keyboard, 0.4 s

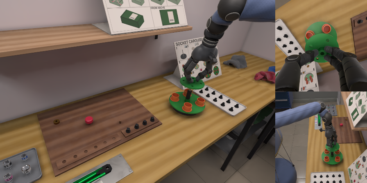R 300 389 730, -6 99 15, -99 -4 -12, 15, tips 0 -19 176, 15 19 177, -15 19 178. Base. Camera 574, 3 55 83, 100 -6 0

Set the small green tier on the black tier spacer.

> f18 x15
